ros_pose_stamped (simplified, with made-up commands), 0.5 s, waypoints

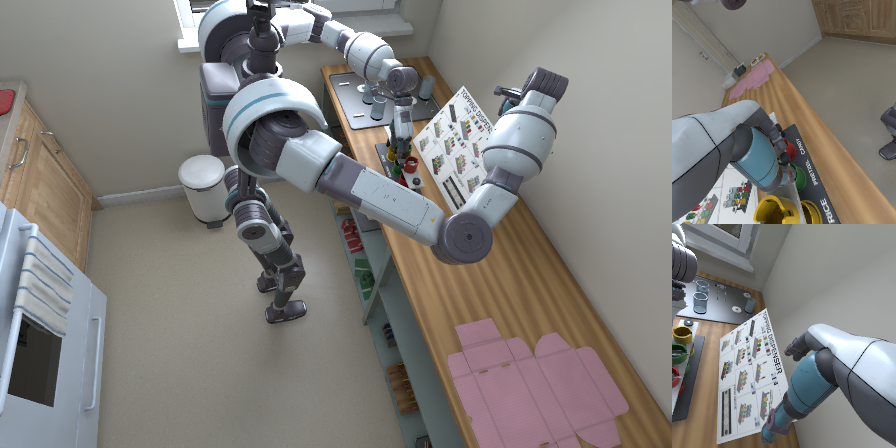R 724 -194 1230, 1 -1 -100, 64 77 0, 119, tips 21 -14 152, 30 130 154, 6 130 155. L 505 13 987, 2 -1 -100, 10 99 0, 18, tips 21 -32 153, 23 -85 155, 9 -54 84. Base. Camera -134 -870 2012, 24 51 -83, 94 -34 7
right_pose: {position: {x: 0.7236, y: -0.1940, z: 1.2298}, orientation: {x: 0.338, y: 0.941, z: -0.002, w: 0.004}}
right_gripper: {position: 0.1190}
right_thumb: {thumb_x: 0.0213, thumb_y: -0.0136, thumb_z: 0.1519}
right_index: {index_x: 0.0299, index_y: 0.1296, index_z: 0.1536}
right_middle: {middle_x: 0.0058, middle_y: 0.1303, middle_z: 0.1545}
left_pose: {position: {x: 0.5054, y: 0.0128, z: 0.9869}, orientation: {x: 0.051, y: 0.999, z: -0.003, w: 0.011}}
left_gripper: {position: 0.0176}
left_thumb: {thumb_x: 0.0214, thumb_y: -0.0316, thumb_z: 0.1531}
left_index: {index_x: 0.0226, index_y: -0.0847, index_z: 0.1551}
left_middle: {middle_x: 0.0090, middle_y: -0.0545, middle_z: 0.0840}
base: {forward: 0.0000, left: 0.0000, turn_left: 0.000}

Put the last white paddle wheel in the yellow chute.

right_pose: {position: {x: 0.7236, y: -0.1937, z: 1.2298}, orientation: {x: 0.341, y: 0.940, z: -0.004, w: 0.004}}
right_thumb: {thumb_x: 0.0212, thumb_y: -0.0135, thumb_z: 0.1519}
left_pose: {position: {x: 0.5062, y: 0.0147, z: 1.0135}, orientation: {x: 0.051, y: 0.999, z: -0.003, w: 0.011}}
left_gripper: {position: 0.0186}
left_thumb: {thumb_x: 0.0214, thumb_y: -0.0309, thumb_z: 0.1531}
left_index: {index_x: 0.0225, index_y: -0.0849, index_z: 0.1551}
left_middle: {middle_x: 0.0085, middle_y: -0.0543, middle_z: 0.0919}
base: {forward: -0.0006, left: 0.0001, turn_left: 0.000}
